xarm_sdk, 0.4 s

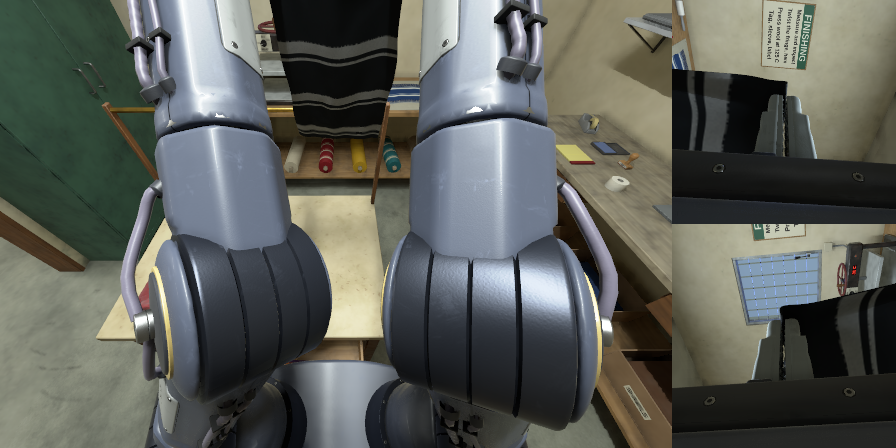R 590 -91 1622, 100 7 0, 0 0 -100, 2. L 590 103 1621, 100 -7 0, 0 0 100, 2. Base. Head 0 50. Camera 49 0 1600, 64 0 -77, 0 -100 0
right.set_servo_cartesian([589.7, -90.6, 1621.7, -90.0, -0.1, -85.9])
right.set_gripper_position(14)
left.set_servo_cartesian([589.5, 103.2, 1621.3, 90.0, 0.1, 86.2])
left.set_gripper_position(15)
base.move(0.0, 0.0, 0.0)
head.move(0.0, 49.9)

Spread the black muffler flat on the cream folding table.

right.set_servo_cartesian([584.5, -90.4, 1630.5, -90.0, -0.1, -85.9])
right.set_gripper_position(0)
left.set_servo_cartesian([584.4, 103.2, 1629.4, 90.0, 0.0, 86.2])
left.set_gripper_position(0)
base.move(0.1, 0.0, 0.0)
head.move(0.1, 49.9)
